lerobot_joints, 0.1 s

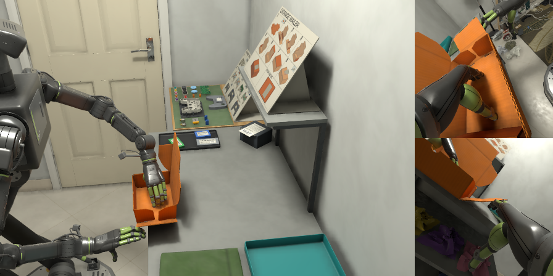R joints -19 42 -39 100 -95 -40 128, 361 -228 742, 68 7 -73, 72 10 68, 96, tips 15 -30 111, 21 122 112, 4 126 111, -12 125 110, -29 120 89. L joints 50 26 -77 80 77 -45 -36, 454 6 774, 1 -2 -100, -18 98 -3, 96, tips 15 12 123, 21 -101 126, 5 -101 124, -12 -105 122, -28 -103 103. Torso joints 460. Base. Camera 476 -1337 1850, 13 85 -52, 99 -16 -1
{"right_j1.pos": -18.7, "right_j2.pos": 42.2, "right_j3.pos": -39.5, "right_j4.pos": 99.6, "right_j5.pos": -95.2, "right_j6.pos": -39.8, "right_j7.pos": 127.6, "right_grip.pos": 100, "right_thumb_x.pos": 15.4, "right_thumb_y.pos": -29.5, "right_thumb_z.pos": 111.5, "right_index_x.pos": 20.8, "right_index_y.pos": 122.0, "right_index_z.pos": 111.8, "right_middle_x.pos": 4.1, "right_middle_y.pos": 126.4, "right_middle_z.pos": 110.7, "right_ring_x.pos": -12.2, "right_ring_y.pos": 124.9, "right_ring_z.pos": 109.8, "right_little_x.pos": -29.0, "right_little_y.pos": 119.9, "right_little_z.pos": 89.3, "left_j1.pos": 50.2, "left_j2.pos": 25.6, "left_j3.pos": -77.3, "left_j4.pos": 80.5, "left_j5.pos": 77.3, "left_j6.pos": -45.0, "left_j7.pos": -36.2, "left_grip.pos": 100, "left_thumb_x.pos": 15.1, "left_thumb_y.pos": 12.2, "left_thumb_z.pos": 123.0, "left_index_x.pos": 20.8, "left_index_y.pos": -101.1, "left_index_z.pos": 125.7, "left_middle_x.pos": 4.7, "left_middle_y.pos": -101.2, "left_middle_z.pos": 123.6, "left_ring_x.pos": -12.5, "left_ring_y.pos": -104.7, "left_ring_z.pos": 121.7, "left_little_x.pos": -28.2, "left_little_y.pos": -103.3, "left_little_z.pos": 102.9, "t1.pos": 460.4, "forward.pos": 0.0, "left.pos": 0.0, "turn_left.pos": 0.0}

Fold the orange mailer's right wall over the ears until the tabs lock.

{"right_j1.pos": -21.2, "right_j2.pos": 43.7, "right_j3.pos": -34.9, "right_j4.pos": 109.0, "right_j5.pos": -79.8, "right_j6.pos": -35.4, "right_j7.pos": 111.7, "right_grip.pos": 99, "right_thumb_x.pos": 15.4, "right_thumb_y.pos": -11.1, "right_thumb_z.pos": 120.8, "right_index_x.pos": 20.8, "right_index_y.pos": 113.4, "right_index_z.pos": 116.0, "right_middle_x.pos": 4.1, "right_middle_y.pos": 119.7, "right_middle_z.pos": 113.3, "right_ring_x.pos": -12.2, "right_ring_y.pos": 121.6, "right_ring_z.pos": 112.2, "right_little_x.pos": -28.8, "right_little_y.pos": 117.7, "right_little_z.pos": 91.4, "left_j1.pos": 49.3, "left_j2.pos": 24.9, "left_j3.pos": -77.9, "left_j4.pos": 78.0, "left_j5.pos": 77.7, "left_j6.pos": -44.9, "left_j7.pos": -37.8, "left_grip.pos": 100, "left_thumb_x.pos": 15.2, "left_thumb_y.pos": 9.6, "left_thumb_z.pos": 124.2, "left_index_x.pos": 20.9, "left_index_y.pos": -103.6, "left_index_z.pos": 124.8, "left_middle_x.pos": 3.8, "left_middle_y.pos": -103.6, "left_middle_z.pos": 125.4, "left_ring_x.pos": -12.4, "left_ring_y.pos": -104.3, "left_ring_z.pos": 121.7, "left_little_x.pos": -28.0, "left_little_y.pos": -102.7, "left_little_z.pos": 103.1, "t1.pos": 460.0, "forward.pos": -0.1, "left.pos": 0.0, "turn_left.pos": 0.0}
